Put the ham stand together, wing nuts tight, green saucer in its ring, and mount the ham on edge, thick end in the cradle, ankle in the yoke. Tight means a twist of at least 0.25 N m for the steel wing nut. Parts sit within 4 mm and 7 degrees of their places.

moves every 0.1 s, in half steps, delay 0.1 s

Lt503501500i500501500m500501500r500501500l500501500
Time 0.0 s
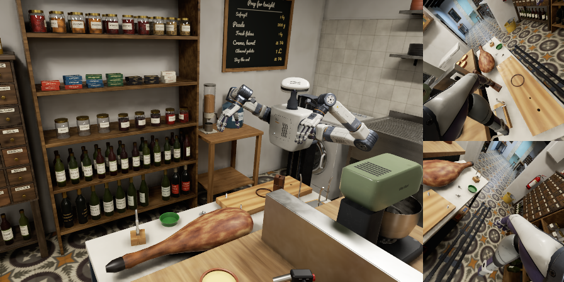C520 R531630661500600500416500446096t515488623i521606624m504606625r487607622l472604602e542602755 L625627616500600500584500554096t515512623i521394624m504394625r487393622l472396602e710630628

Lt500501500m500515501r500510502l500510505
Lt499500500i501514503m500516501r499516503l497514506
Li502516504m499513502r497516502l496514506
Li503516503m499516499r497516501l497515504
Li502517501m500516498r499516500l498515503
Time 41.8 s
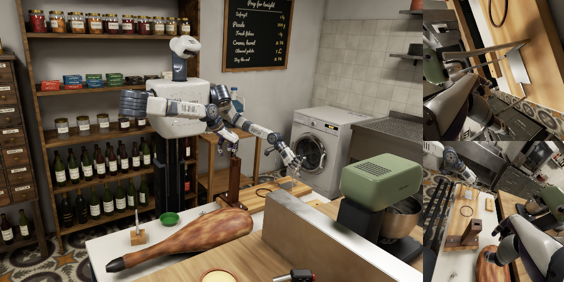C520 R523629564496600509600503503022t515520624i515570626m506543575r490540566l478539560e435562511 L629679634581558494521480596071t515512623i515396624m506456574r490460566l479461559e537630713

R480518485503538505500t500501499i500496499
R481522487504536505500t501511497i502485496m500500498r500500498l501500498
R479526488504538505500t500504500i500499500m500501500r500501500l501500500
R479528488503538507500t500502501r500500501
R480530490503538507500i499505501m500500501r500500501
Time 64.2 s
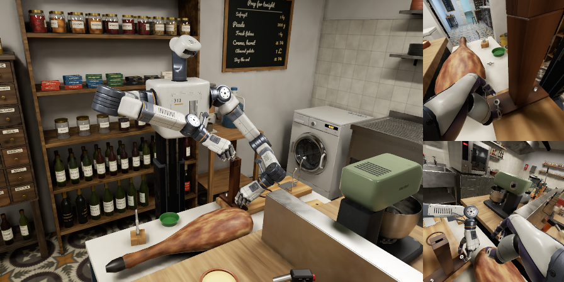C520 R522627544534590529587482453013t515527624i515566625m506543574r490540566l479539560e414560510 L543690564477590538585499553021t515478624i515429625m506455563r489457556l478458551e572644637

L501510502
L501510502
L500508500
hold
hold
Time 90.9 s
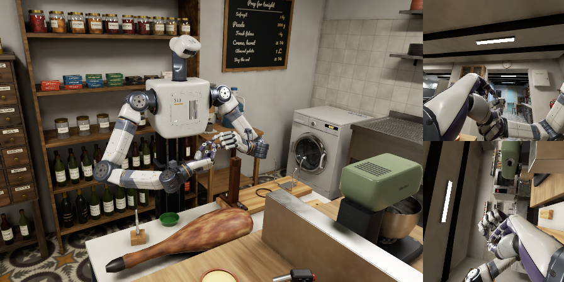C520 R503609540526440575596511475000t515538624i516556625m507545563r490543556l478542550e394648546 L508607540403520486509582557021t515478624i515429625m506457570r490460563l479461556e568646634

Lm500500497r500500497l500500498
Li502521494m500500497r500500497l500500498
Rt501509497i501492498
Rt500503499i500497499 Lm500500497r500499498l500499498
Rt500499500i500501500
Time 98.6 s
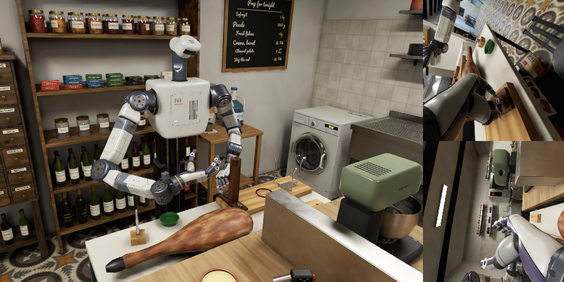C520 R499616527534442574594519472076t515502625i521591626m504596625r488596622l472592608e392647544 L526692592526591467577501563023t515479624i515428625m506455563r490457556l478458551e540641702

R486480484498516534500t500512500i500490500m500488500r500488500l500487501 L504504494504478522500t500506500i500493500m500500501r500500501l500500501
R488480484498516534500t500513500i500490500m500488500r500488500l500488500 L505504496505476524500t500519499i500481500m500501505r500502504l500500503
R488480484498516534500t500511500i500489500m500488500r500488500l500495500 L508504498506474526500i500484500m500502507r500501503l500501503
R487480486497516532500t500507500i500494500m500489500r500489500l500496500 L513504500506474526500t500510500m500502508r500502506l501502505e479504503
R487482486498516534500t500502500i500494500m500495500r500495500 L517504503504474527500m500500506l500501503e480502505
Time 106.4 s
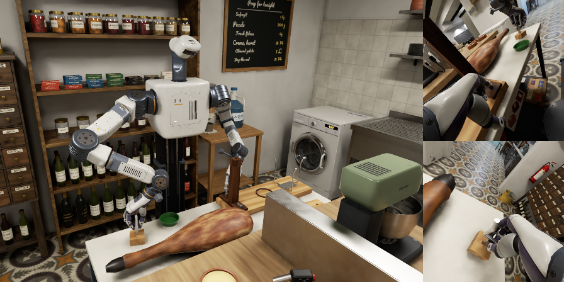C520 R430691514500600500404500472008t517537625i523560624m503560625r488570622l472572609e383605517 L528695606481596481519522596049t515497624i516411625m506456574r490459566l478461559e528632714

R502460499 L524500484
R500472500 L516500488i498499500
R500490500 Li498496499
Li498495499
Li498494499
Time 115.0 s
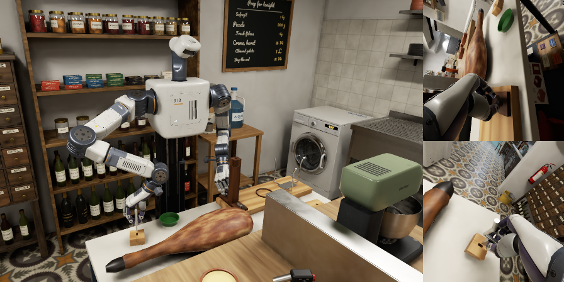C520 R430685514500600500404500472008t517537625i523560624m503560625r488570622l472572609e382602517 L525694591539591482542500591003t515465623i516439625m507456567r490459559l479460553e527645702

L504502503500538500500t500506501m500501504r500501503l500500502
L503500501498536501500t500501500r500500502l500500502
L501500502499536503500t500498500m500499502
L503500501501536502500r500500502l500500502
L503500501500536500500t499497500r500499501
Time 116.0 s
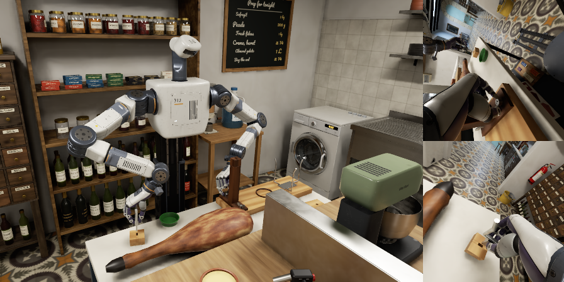C520 R430684514500600500404500472008t517537625i523560624m503560625r488570622l472572609e382602517 L525694592519591462590499544012t516473625i515434625m507457574r490460566l478461559e575626688

L504500498498536501500t498496499
L502500499500538500500e523488469
L499498498500538500500t497497500
L499500498501538502500
L501500497501538502500
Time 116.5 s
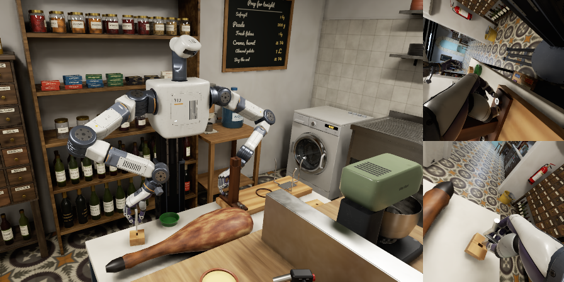C520 R430684514500600500404500472008t517537625i523560624m503560625r488570622l472572609e382602517 L526694592505591458599499511010t516471624i515435626m507457574r490460566l479461559e583620679

L501498497498538501500
L498498496498538501500
L498500496500538500500t498499499
L498498496500536500500
L498498496501526502500
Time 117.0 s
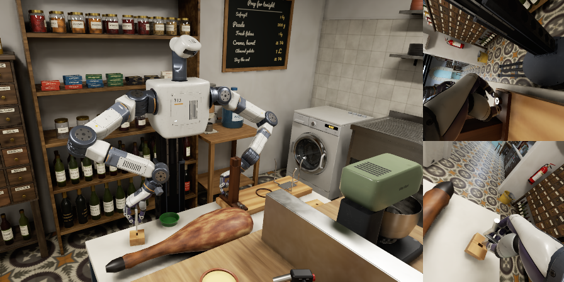C520 R430684514500600500404500472008t517537625i523560624m503560625r488570622l472572609e382602517 L526694592491591459597500477009t515470625i515435626m507457574r490460566l479461559e585622672

L496498497501512502500
Lt498500500
hold
Lt497499500
hold
Lt497501499i500498500
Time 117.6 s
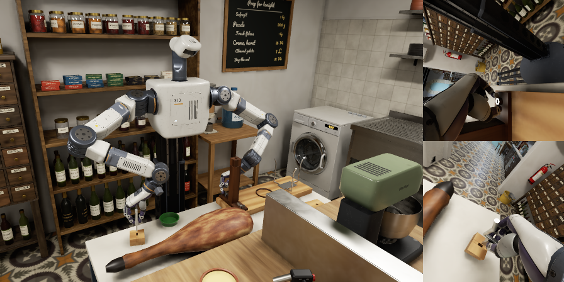C520 R430684514500600500404500472008t517537625i523560624m503560625r488570622l472572609e382602517 L526694592485591461594501466010t515471625i515435625m507457574r490460566l478461559e585623670

L498496501499492498500t497515499i500486500
L497490504499482498500t497530498i500475500
L499484507500484500500t499529499
L502480510t502513500
L499470516501496502500t502501501
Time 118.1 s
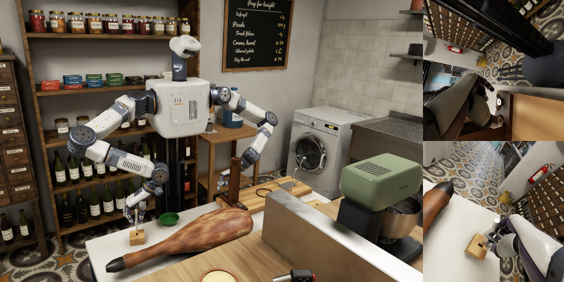C520 R430685514500600500404500472008t517537625i523560624m503560625r488570622l472572609e382602517 L526692592489591459597500475047t513497624i515413626m507457574r490460566l479461559e586621672

L492460521504492503500i500499500
L479468517507482506500t501498500
L464490508511472508500
L461504503511468510500t500499500
L465506501512466512500
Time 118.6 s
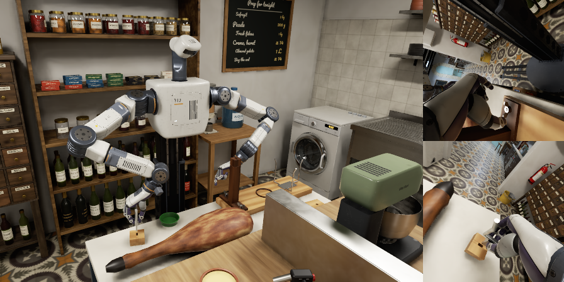C520 R430684514500600500404500472008t517537625i523560624m503560625r488570622l472572609e382602517 L522685596491592462599505488049t515498624i515409626m507457574r490460566l479461559e587616676

L474506501510466513500
L482506504510468511500
L489506505510466511500
L495504503510466511500
L497504504510466511500
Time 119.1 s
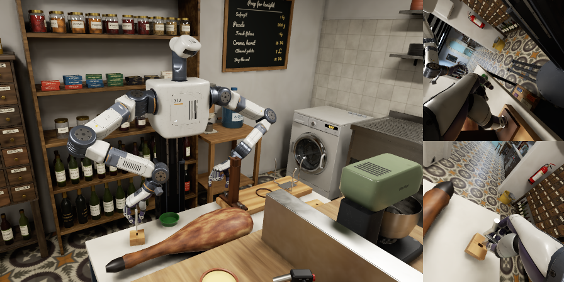C520 R430684514500600500404500472008t517537625i523560624m503560625r488570622l472572609e382602517 L516687597492595470597515520049t515497624i515409626m507457574r490460566l479461559e584618679

L500504504510466511500
L502504504507466510500
L503504505507466510500
L505506506510466511500
L507506506510466511500
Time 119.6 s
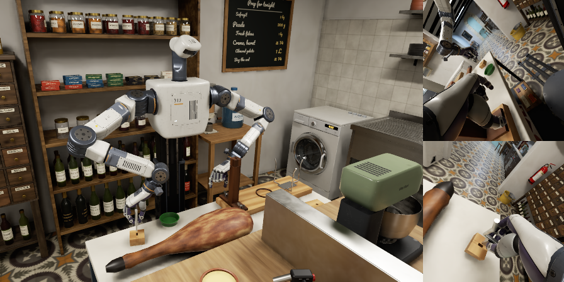C520 R430685514500600500404500472008t517537625i523560624m503560625r488570622l472572609e382602517 L516688598491596475583521551049t515497624i515409626m507457574r490460566l478461559e582617685

L512504506509466509500
L513504505507466510500
L516504506508466512500
L519504507508466512500
L526504508507466510500
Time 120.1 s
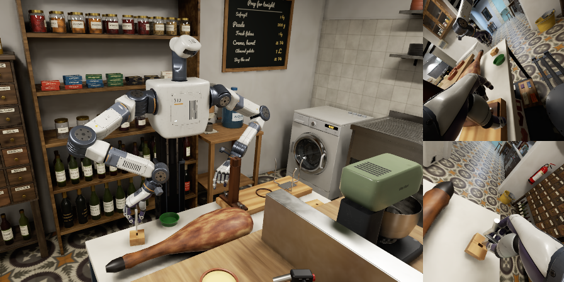C520 R430685514500600500404500472008t517537625i523560624m503560625r488570622l472572609e382602517 L519689600488597480560523577049t515497624i515409626m507457574r490460566l479461559e577617693

L532502507507466510500
L541502507506466513500
L548504508506466513500
L545512507504470509500
L534522506503476507500
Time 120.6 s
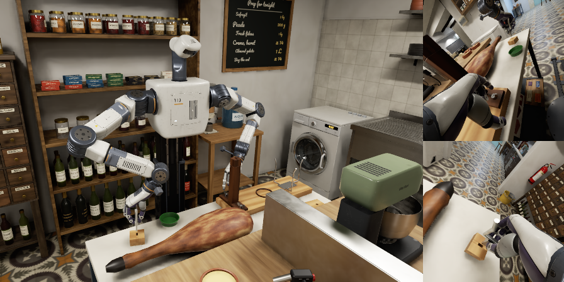C520 R430684514500600500404500472008t517537625i523560624m503560625r488570622l472572609e382602517 L528690602483597481530523593049t515497624i515409626m507457574r490460566l479461559e570614702

L520526504502486504500
L507526501
L500518491
L499508483
L497500479
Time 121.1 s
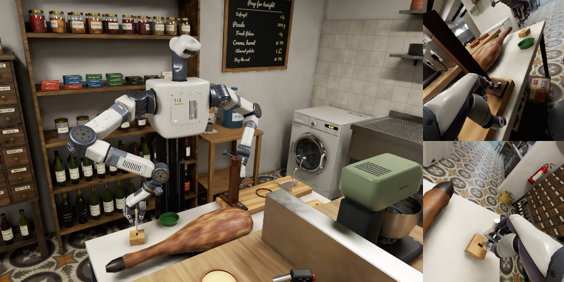C520 R430684514500600500404500472008t517537625i523560624m503560625r488570622l472572609e382602517 L533696602482596481518523596049t515497624i515409626m507457574r490460566l479461559e567618704

L491498480
L484500481
L482500484i500496499
L478500491
L474500497i500495499
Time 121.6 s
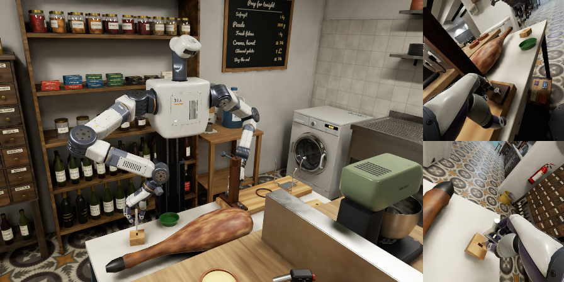C520 R430684514500600500404500472008t517537625i523560624m503560625r488570622l472572609e382602517 L530696597482596481518523596047t515497624i515412626m507457574r490460566l479461559e564623703

L480498500i501495500
L490500502
hold
hold
L501500502i501502501
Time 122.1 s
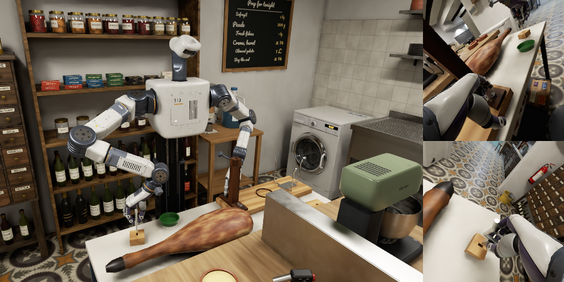C520 R430685514500600500404500472008t517537625i523560624m503560625r488570622l472572609e382602517 L527696597482596481518523596051t515497624i515406625m507457574r490460566l479461559e560626703

Li501503501
hold
L499500503i500504500
Li500505500
Li501506500
hold
Li501506501
Li501507501
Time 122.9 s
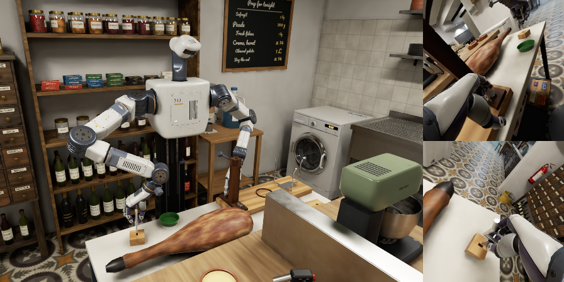C520 R430685513500600500404500472008t517537625i523560624m503560625r488570622l472572609e382602517 L527696597482596481518523596050t515497624i515407625m507457574r490460566l479461559e560626703

L499500503t500496500i500506501
L496498500503496488500t500489500i500503501
L493496494508490474500t500489500i500502500
L493494494509486467500t500489500i500501500
L496492491508486465500t500490500
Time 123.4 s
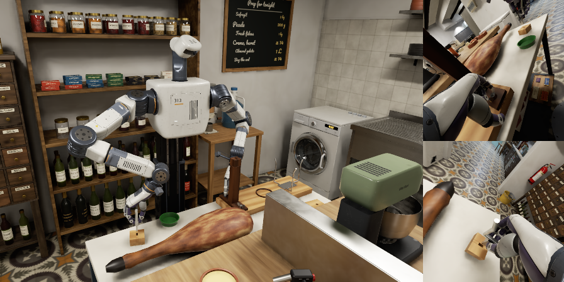C520 R430685513500600500404500472008t517537625i523560624m503560625r488570622l472572609e382602517 L526696597491598483517518597041t515488625i515408625m507457574r490460566l479461559e550631706

L495494489510486464500t500491500i500499500
L495496489511486466500t500492500
L493496490509486467500t500492500
L491496491509486467500t500501499i500506500
L490498494508488470500t501490497i501520500m500499498r500500498l500500498
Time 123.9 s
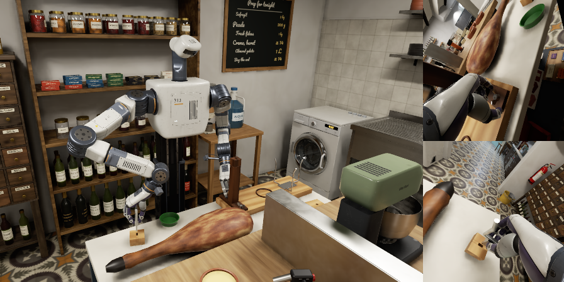C520 R430685513500600500404500472008t517537625i523560624m503560625r488570622l472572609e382602517 L526694595524597492507506600028t515475625i515408625m507457574r490460566l479461559e520644704

L492500493507490472500t500498500i500509500m500499500r499500500l501500500e430514478
L497500493505494482500t500500501i500512500r500500501e465510483
L501500493t500502501i500512500r500500501l500500501
L502500495i500512500
L499500494t501490498i501509498r500500499
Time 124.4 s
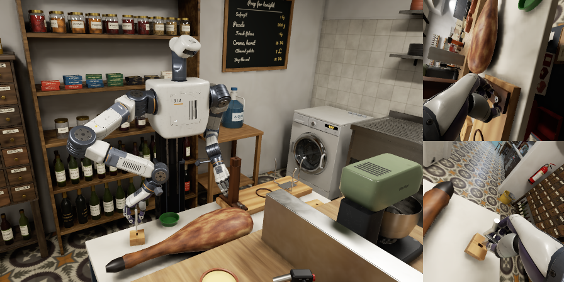C520 R430685513500600500404500472008t517537625i523560624m503560625r488570622l472572609e382602517 L525694593542591500500500600016t515472624i515428626m507456574r490460566l479461559e505647699

L499500494t502476492i503519493m500500497r500500497l500500498
Lt503469488i504527489l501500497
L498500496t502481492i503519493m500500497r500500497
L497500495t501490497i501506499m500500497r500500497l501499498
L498500496498514501500t501495498i501501500m500500497r500500497l501500498
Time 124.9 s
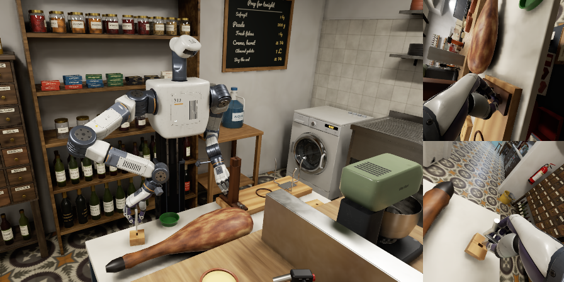C520 R430684514500600500404500472008t517537625i523560624m503560625r488570622l472572609e382602517 L526694592542591500500500600000t516459621i516444622m507456571r490460563l479461557e505649698

L498502496498528501500t500499500i500497501m500500497r500500497l500500498
L499502498500536500500t500502501i499494502m500500497r500500497l500500498
L500502500500538500500t500502501i499493502m500500497l500500498
L501502502500538500500t500503501i499494501r499499499l500499499
L503502501500538500500t499511502i499497501m499500505r500500505l500501504
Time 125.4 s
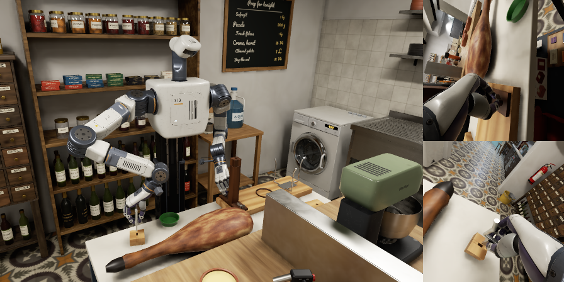C520 R430684514500600500404500472008t517537625i523560624m503560625r488570622l472572609e382602517 L525694591541590490524500597000t516462623i516439624m507456566r491460559l479460553e522647700

L503502501501536502500t499512502
L503502501499538503500t499512502m500500505
L504502503498538501500r500500502l500500502
L504500503500536500500t500499500m500500502r500500502l500500502
L502500504500536500500t500497499m500500502
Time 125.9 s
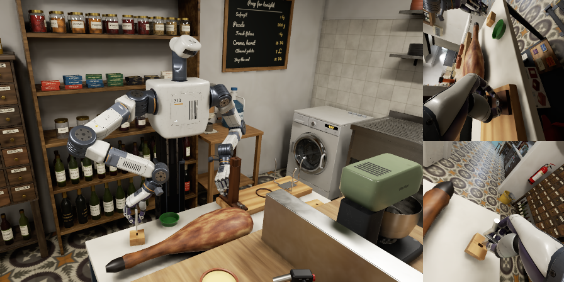C520 R430685514500600500404500472008t517537625i523560624m503560625r488570622l472572609e382602517 L525694591535591476555500583015t515475625i515435625m507456571r491460564l479461558e548640699

L504500503500536500500t499496499m500500502r499500502
L503500501501538502500t499496499m500500502
L503500501501538502500t498496499
L503500501500536500500t498495499
L503500501500536500500t498495499
